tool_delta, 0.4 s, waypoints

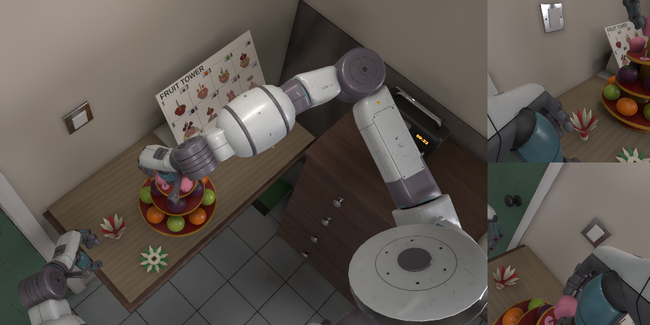R -117 1246 621, 6 99 10, -86 0 51, 32, tips 22 32 153, 30 85 154, 6 84 154. L -299 1402 445, 40 91 15, 34 0 -94, 43, tips 22 -27 153, 30 -90 154, 6 -90 154. Base. Camera 1577, 8 88 47, 100 -9 0

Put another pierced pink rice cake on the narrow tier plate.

R495499518500500500485t501511497i499494498m500494498 L499500501500500500501t500500500 B500500500
